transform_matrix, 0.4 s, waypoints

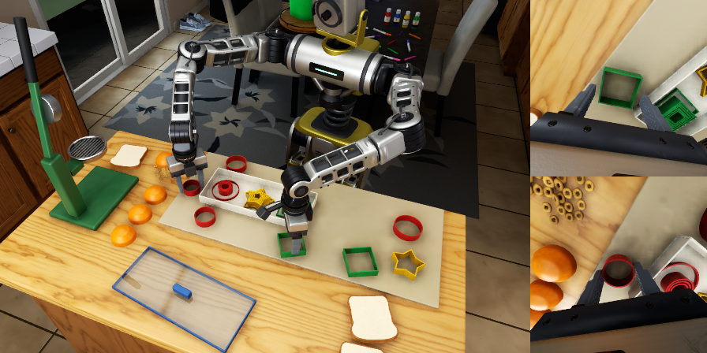R 539 -228 972, 0 0 -100, -84 54 0, 53. L 559 147 993, 0 0 -100, -76 -65 0, 78. Base. Camera 1139 438 1843, -60 -39 -69, -54 84 -1
right matrix: -0.540 -0.842 0.002 0.539 -0.842 0.540 -0.001 -0.228 0.000 -0.003 -1.000 0.972; gripper: 0.053
left matrix: 0.648 -0.762 0.003 0.559 -0.762 -0.648 -0.001 0.147 0.003 -0.002 -1.000 0.993; gripper: 0.078
base: 0.000 0.000 0.000

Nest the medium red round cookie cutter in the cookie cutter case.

right matrix: -0.540 -0.842 0.003 0.539 -0.842 0.540 -0.001 -0.228 -0.001 -0.003 -1.000 0.981; gripper: 0.043
